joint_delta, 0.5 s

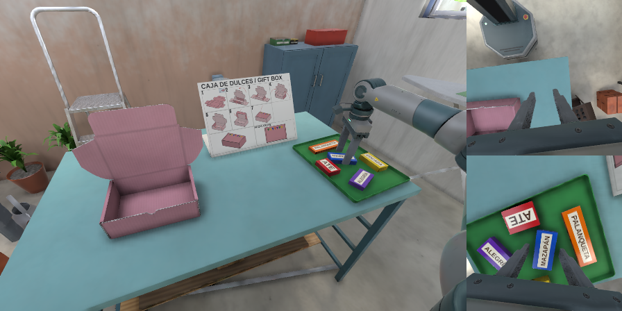R joints 84 71 -80 72 -93 93 -61, 573 -665 833, 0 0 -100, 88 -47 0, 74. L joints 113 59 -94 123 109 -97 65, 469 302 977, 0 0 -100, 0 100 0, 44. Torso joints 573. Base. Head -21 37. Camera 133 -31 1314, 74 -28 -61, -35 -94 0

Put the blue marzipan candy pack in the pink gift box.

R484502498504500480499442 B500500500
